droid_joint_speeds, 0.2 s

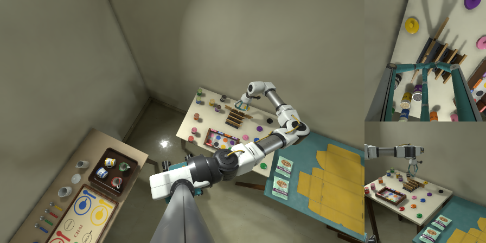R joints 63 85 -81 75 -87 71 34, 419 -616 99, 0 1 -100, -71 70 1, 0, tips 0 -8 194, 4 2 194, -4 1 194. Torso joints 443. Base. Camera 33 -27 1142, 35 -8 -93, -25 -97 -1

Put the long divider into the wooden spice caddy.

[-0.12, -0.07, -0.05, -0.11, 0.05, -0.20, -0.11, 0.83, 0.000, -0.131, 0.054, 0.163, 0.094, 0.079, -0.172, 0.097, 0.079, 0.000, 0.000, 0.000, 0.00]
